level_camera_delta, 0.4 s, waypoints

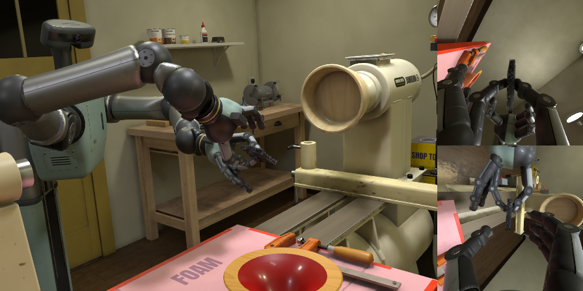R 48 182 905, 48 57 66, 33 -82 46, 68, tips 0 -44 145, 23 42 147, 0 42 147, -23 42 147. L 69 229 971, 71 7 -70, 44 -82 36, 3, tips 0 12 146, 23 -79 145, 0 -8 146, -23 -79 145. Camera 1329, -1 20 98, 100 7 0

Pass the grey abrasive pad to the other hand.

R517521525501501499500i500501500m500501500r500501500 L499500501500500500498t500497499i500500500m500504499r500500500
